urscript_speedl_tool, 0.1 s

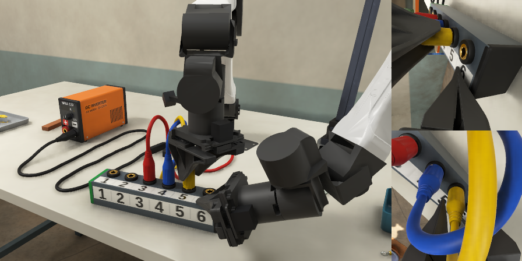R -11 293 586, 0 100 -3, 79 2 62, 32. L 12 323 542, -87 36 34, 33 93 -15, 0. Camera 1179, 0 34 94, 100 0 0

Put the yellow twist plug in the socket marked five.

speedl(in_tool([0.008, 0.001, 0.001, -0.03, 0.02, -1.71]), a=5) # right
rq_move(148) # right
speedl(in_tool([0.000, 0.000, 0.000, 0.00, 0.00, 0.00]), a=5) # left
rq_move(255) # left
